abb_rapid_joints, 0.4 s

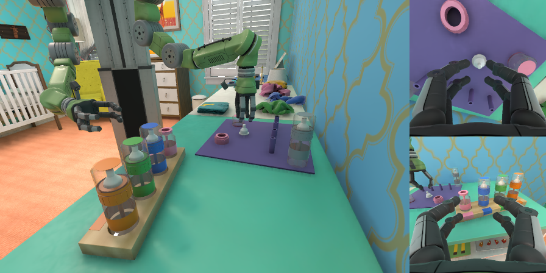R joints -15 -52 82 37 -91 52 141, 449 82 148, 51 85 -14, 86 -51 0, 61, tips 19 -39 147, 18 38 146, -18 38 147, -18 -39 147. L joints 54 -11 57 56 45 -127 -10, 326 537 83, 0 0 -100, -100 2 0, 28, tips 19 22 146, 18 -22 146, -18 -22 147, -18 22 147. Torso joints 721. Base. Camera 1030 344 322, -91 5 -40, 7 100 -5
T_ROB_R: MoveAbsJ [-15.1,-52.2,82.5,36.6,-91.4,52.4,141.4], vmax, fine, tool0;
T_ROB_R: g_MoveTo 61.2;
T_ROB_R: Set_thumb [19.0,-39.1,146.5];
T_ROB_R: Set_index [18.4,38.1,146.4];
T_ROB_R: Set_middle [-18.4,38.4,146.7];
T_ROB_R: Set_ring [-18.4,-38.7,146.6];
T_ROB_L: MoveAbsJ [54.2,-11.3,56.8,55.9,45.3,-127.0,-10.2], vmax, fine, tool0;
T_ROB_L: g_MoveTo 28.0;
T_ROB_L: Set_thumb [18.5,21.9,146.4];
T_ROB_L: Set_index [18.4,-22.1,146.4];
T_ROB_L: Set_middle [-18.4,-22.0,146.7];
T_ROB_L: Set_ring [-18.4,21.8,146.6];
Set_torso [720.6];
Set_base [0.0,0.0,0.0];

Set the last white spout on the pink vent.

T_ROB_R: g_MoveTo 61.3;
T_ROB_R: Set_thumb [19.0,-38.9,146.5];
T_ROB_R: Set_index [18.4,38.8,146.4];
T_ROB_R: Set_middle [-18.4,38.4,146.8];
T_ROB_R: Set_ring [-18.4,-39.6,146.6];
T_ROB_L: MoveAbsJ [54.8,-11.4,56.0,56.1,44.6,-125.9,-11.1], vmax, fine, tool0;
T_ROB_L: Set_thumb [18.6,22.0,146.4];
T_ROB_L: Set_index [18.4,-22.4,146.3];
T_ROB_L: Set_middle [-18.4,-22.2,146.7];
T_ROB_L: Set_ring [-18.4,21.9,146.5];
